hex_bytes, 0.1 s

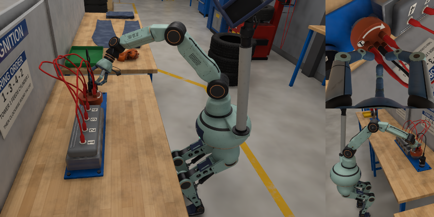R -342 655 1247, -45 72 -53, -47 -70 -55, 27, tips 0 -22 132, 19 11 132, -19 11 133. Base. Camera 834, 3 54 84, 100 -6 0

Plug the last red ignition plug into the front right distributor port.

800800800800800800DE480080E800800800800800800800800800800
